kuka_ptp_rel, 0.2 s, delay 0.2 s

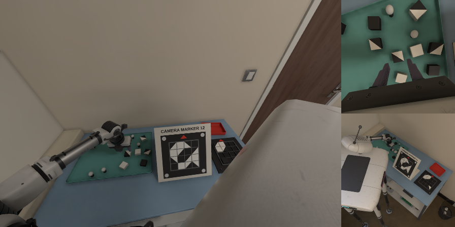R joints -43 91 98 109 -82 -72 -32, 738 -118 75, 16 -12 -98, -58 -81 0, 47. Torso joints 664. Base. Head -40 37. Camera 236 -56 670, 61 -52 -60, -65 -76 0

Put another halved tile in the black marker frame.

PTP_REL {A1 0.06, A2 -0.15, A3 0.03, A4 -0.24, A5 0.00, A6 0.12, A7 0.22}
